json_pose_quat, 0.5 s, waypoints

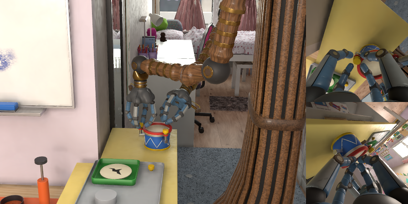R 361 -78 120, 41 72 -55, 27 48 83, 12, tips 0 -15 178, 16 0 179, 0 16 179, -15 0 179. L 480 -32 114, 0 0 -100, -19 -98 0, 39, tips 0 29 178, 29 0 179, 0 -29 179, -29 0 179. Camera 209 1738 829, 11 -94 -32, -99 -12 0
{"right": {"position": [0.361, -0.078, 0.120], "rotation": [0.121, 0.227, 0.851, 0.458], "gripper": 0.012, "thumb": [0.000, -0.015, 0.178], "index": [0.016, 0.000, 0.179], "middle": [0.000, 0.016, 0.179], "ring": [-0.015, 0.000, 0.179]}, "left": {"position": [0.480, -0.032, 0.114], "rotation": [0.002, -0.995, 0.096, -0.001], "gripper": 0.039, "thumb": [0.000, 0.029, 0.178], "index": [0.029, 0.000, 0.179], "middle": [0.000, -0.029, 0.179], "ring": [-0.029, 0.000, 0.179]}}

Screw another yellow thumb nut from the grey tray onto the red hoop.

{"right": {"position": [0.361, -0.079, 0.119], "rotation": [0.122, 0.226, 0.851, 0.458], "gripper": 0.019, "thumb": [0.000, -0.022, 0.182]}, "left": {"rotation": [0.001, -0.986, -0.169, 0.001], "gripper": 0.025, "thumb": [0.000, 0.019, 0.178], "index": [0.019, 0.000, 0.179], "middle": [-0.001, -0.023, 0.179], "ring": [-0.019, 0.000, 0.179]}}
